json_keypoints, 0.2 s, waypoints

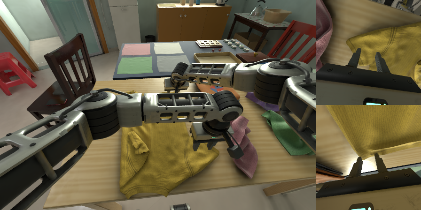R 651 -145 785, 49 -1 -87, 1 100 0, 37. L 313 -189 804, -1 0 -100, 1 100 0, 43. Base. Head -6 46. Camera 120 -8 1233, 69 -7 -72, -10 -99 0
{"right": {"points": [591.2, -144.3, 889.7, 650.3, -173.2, 785.4, 650.9, -116.6, 785.4]}, "left": {"points": [313.3, -189.1, 924.0, 312.9, -157.2, 804.1, 312.2, -219.9, 803.9]}, "base": [0.0, 0.0, 0.000], "head": [-0.101, 0.798]}

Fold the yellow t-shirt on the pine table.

{"right": {"points": [594.3, -143.9, 880.8, 652.1, -172.0, 775.9, 652.8, -118.3, 775.7]}, "left": {"points": [314.7, -198.3, 892.2, 315.5, -166.8, 772.3, 314.7, -229.5, 772.2]}, "base": [0.5, 0.1, 0.001]}
